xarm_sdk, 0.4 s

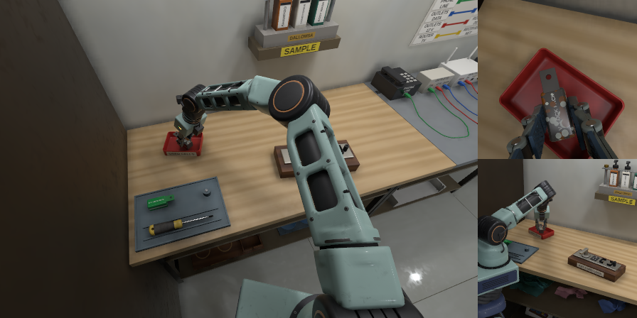R 583 499 58, 20 38 -90, 89 -46 0, 31. Base. Head 12 51. Camera -6 151 735, 61 13 -78, 21 -98 0
arm.set_servo_cartesian([583.0, 498.7, 58.3, -179.7, -25.6, 62.2])
arm.set_gripper_position(191)
base.move(0.0, 0.0, 0.0)
head.move(12.1, 51.0)

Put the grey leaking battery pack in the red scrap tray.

arm.set_servo_cartesian([582.9, 498.0, 37.7, -179.8, -25.7, 62.2])
arm.set_gripper_position(0)
base.move(-0.1, -0.1, 0.0)
head.move(11.9, 51.0)
